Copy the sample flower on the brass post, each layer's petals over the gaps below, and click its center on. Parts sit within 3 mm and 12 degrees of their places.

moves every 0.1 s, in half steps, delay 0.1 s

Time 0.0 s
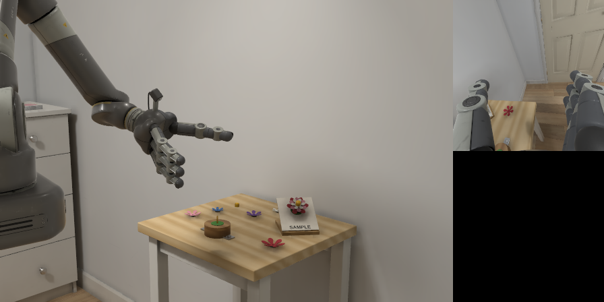C512 R485564538581529449442528423152t500408676i530590678m500590678r470590678e383468532

hold
B505500500
B518500500
B533500500
B545500499
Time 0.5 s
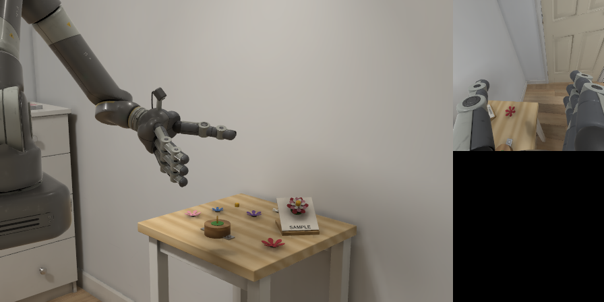C512 R491564543581529450443528423152t500408676i530590678m500590678r470590678e389468536

B549500499
B545500499
B535500500
B520500500
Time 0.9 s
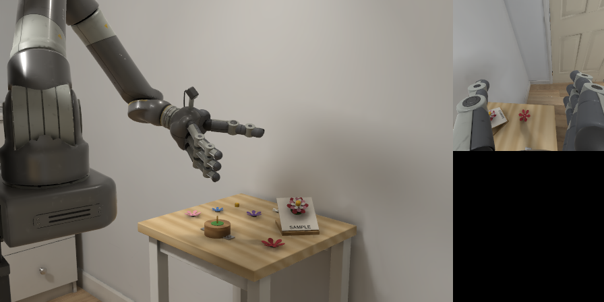C512 R508565554581529449442528423152t500408676i530590678m500590678r470590678e405468547

hold
hold
hold
hold
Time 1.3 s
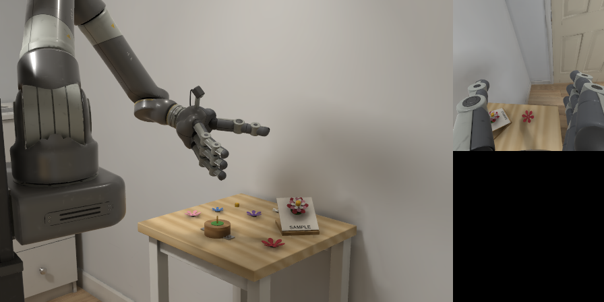C512 R509564554581529449442528423152t500408676i530590678m500590678r470590678e406468548

hold
hold
hold
Ri500506497r500506497
Ri500517492r500517492
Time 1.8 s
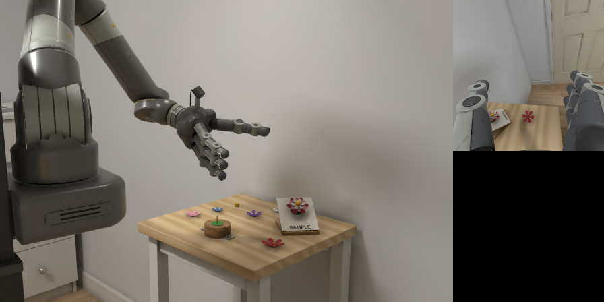C512 R509564554581529449442528423152t500408676i530590678m500590678r470590678e406468548

Ri500522488r500522488
Ri500522487r500522487
Ri500518488r500518488
Ri500514489r500514489
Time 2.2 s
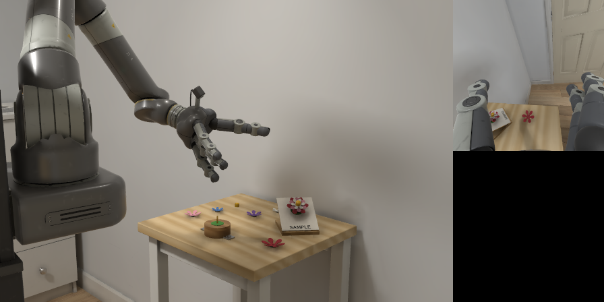C512 R509564554581529449442528423152t500407676i530614666m500590678r470614666e406468548

hold
hold
R503504502500494504500t500504500m500496500
R505510503498488508500t500512500m500488500
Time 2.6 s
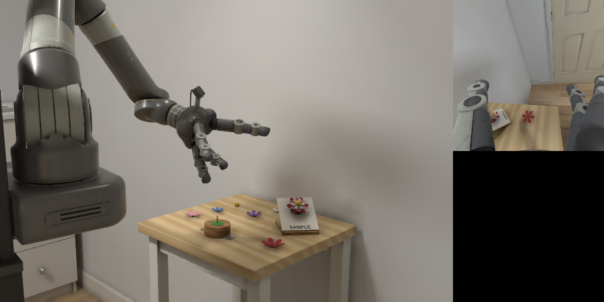C512 R509565555581529450443528423152t500407676i530624657m500590678r470624657e406467548

R507514504497482512500
R509516508497476517500t500510499m500490499
R512518507496474519500t500508499m500490499
R513518510496472519500t500507500m500489500
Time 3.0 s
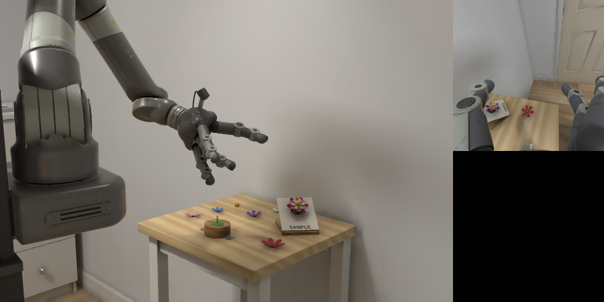C512 R511568556585537462452520414133t500420676i530625657m500576678r470625657e409463543

R513520510496472519500t500507500m500488500
R512520507495472520500t500507500m500494500
R514520508495472520500t500507500m500495500
R513518510496472519500t500508500m500497500
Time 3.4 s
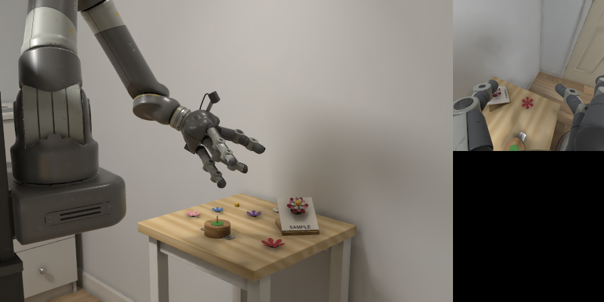C512 R514573559585548478470510405113t500428676i530625657m500565678r470625657e413458537

R513518510498472520500t500500501i500499501m500492500r500499501
R513520510497472521500t500515501i500495504m500469498r500495504
R515520509495472520500t500503499i500501500m500501500r500501500
R514520511496472519500t500503499i500501499m500507500r500501499
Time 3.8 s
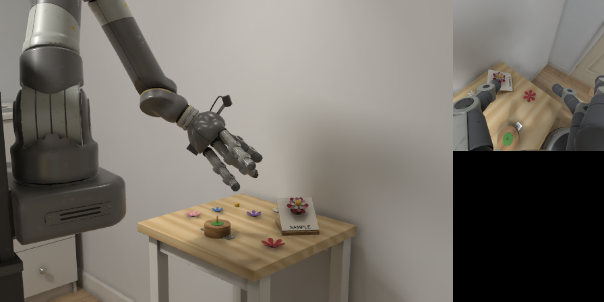C512 R517578561580560494490504401089t500436677i530622659m500548678r470622659e419454532

R513520510498470520500t500500499m500514501
R514520508497472521500t500499500m500507500
R515520509495472520500
R514518511496472519500
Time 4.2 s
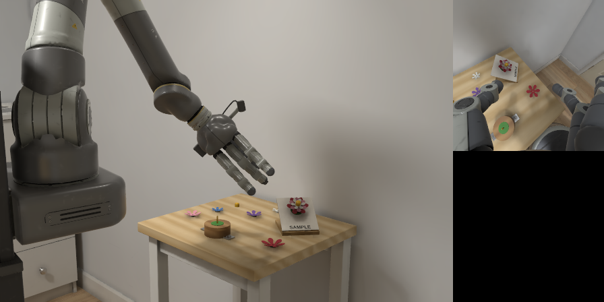C512 R519583564570571508511500401101t500436676i530624657m500561679r470624657e425452528

R514516508497474517500
R512514507497478517500
R509512505497484512500
R505508503498490508500
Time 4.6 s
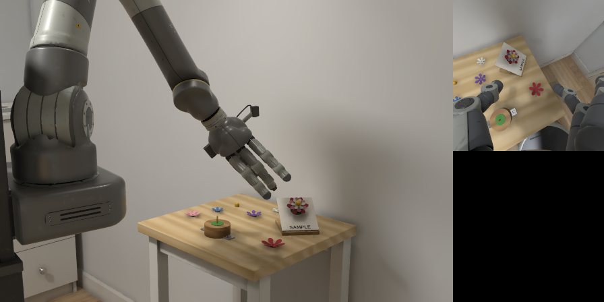C512 R522587566558580517529500404103t500436676i530624657m500562678r470624657e432451526

R503502502500494504500
R502502501501496503500
hold
hold
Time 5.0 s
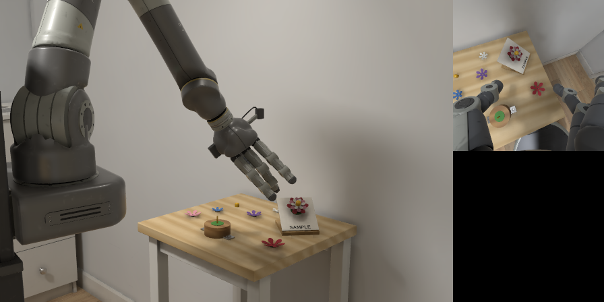C512 R523588567554582519533500406103t500436676i530624657m500562678r470624657e435451525

hold
hold
hold
R504510498498498503500t500511500m500492500
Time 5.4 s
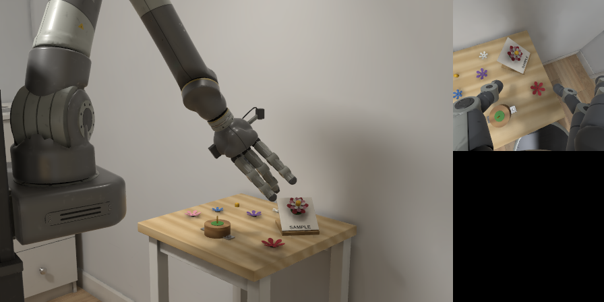C512 R522588567554582519533500406103t500436676i530624657m500562678r470624657e435451525

R506522494496496507500t500514500m500489500
R508530491495494509500m500489500
R510534487494492510500m500489497
R513536487493490515500m500488491
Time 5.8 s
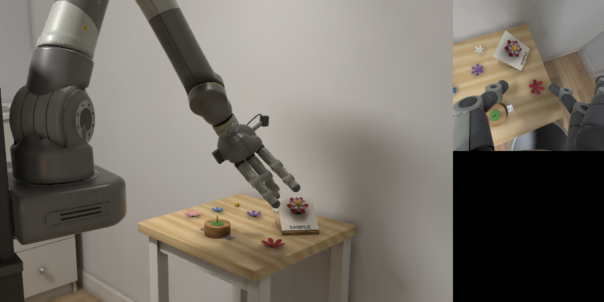C512 R524594565548586518537498407078t500448676i530624657m500550678r470624657e441453527

R513538487491488518500t500503499m500488487
R512538488489486519500t500509491m500490485
R511538490489486519500t500511485m500496492
R511536490489488519500t500511483m500497494
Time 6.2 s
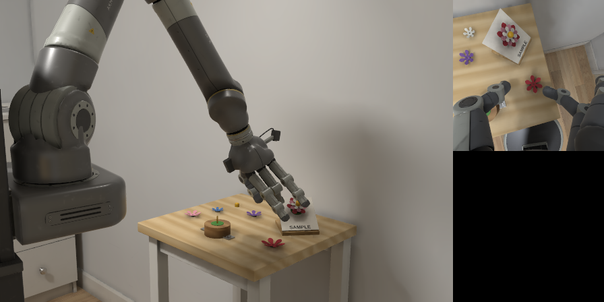C512 R526603562534593515547497412056t500457670i530624657m500535662r470624657e448459532

R512534488489488519500t500513494i500498502m500489496r500498502
R511532490490486520500t500498502i500501500m500499498r500501500
R510530492490486520500t500498499
R509530493489488519500t500497497
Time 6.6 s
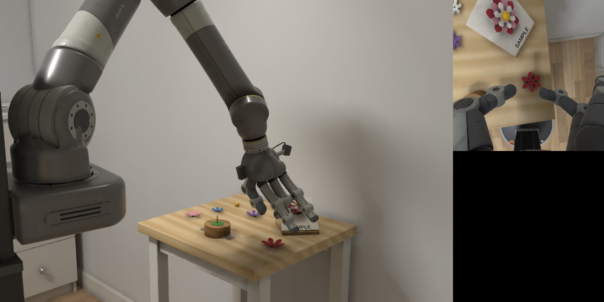C512 R528610560518598510556498417046t500463663i530625657m500532660r470625657e455466539

R508528495489488519500t500504496i500499501m500497499r500499501
R505526496490488517500t500510501i500497502m500482493r500497502
R505522496492490514500t500499501i500501499m500501500r500501499
R504518498493492512500t500498499m500506502
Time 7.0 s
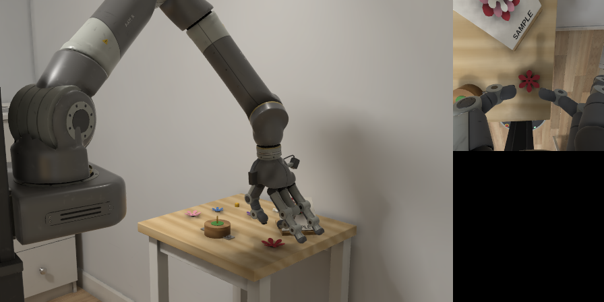C512 R529616559505600503563499422032t500468661i530622659m500523656r470622659e461473544

R503514499495494509500t500495497
R503514499497496505500
R500510500498498503500
R500508500
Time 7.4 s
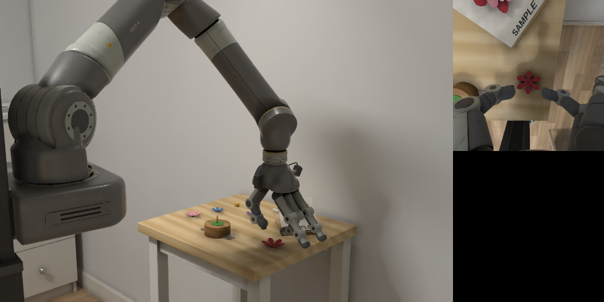C512 R530619558500600500566500425047t500463658i530624657m500534660r470624657e464477546

R500508500
hold
hold
hold
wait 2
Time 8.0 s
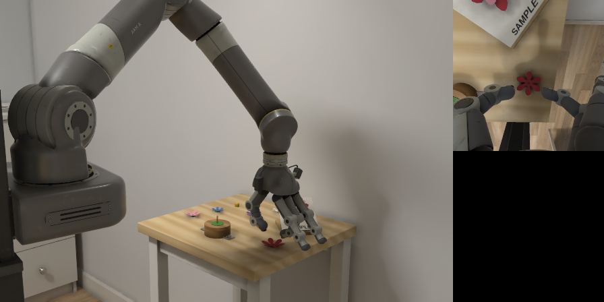C512 R530620558500600500566500425048t500463658i530624657m500534660r470624657e465478546

R501510498
R499520497
R499524497
R499524497
